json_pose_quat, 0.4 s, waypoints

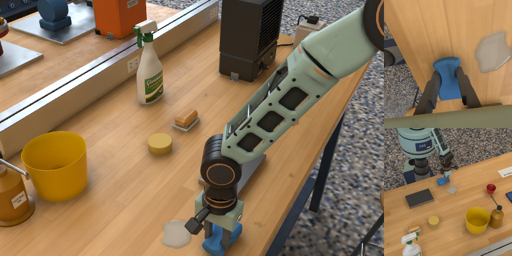R 585 22 20, 0 0 -100, 100 0 0, 30. Camera 343 539 740, 41 -69 -59, -85 -52 1
{"arm": {"position": [0.585, 0.022, 0.020], "rotation": [0.001, -0.707, -0.708, 0.001], "gripper": 0.030}}

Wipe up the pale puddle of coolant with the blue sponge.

{"arm": {"rotation": [0.001, -0.706, -0.708, 0.001], "gripper": 0.040}}
